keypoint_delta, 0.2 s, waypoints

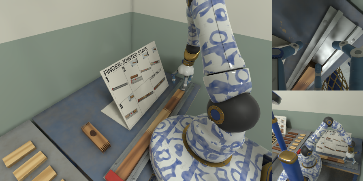R 309 522 668, 0 100 -1, 82 0 -58, 74, tips 0 -47 147, 40 23 147, -36 22 146. Base. Camera 556, 3 66 75, 100 -5 0

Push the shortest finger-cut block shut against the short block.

R506474507495500505504500497t500500500i500500500m490501501 B500500500
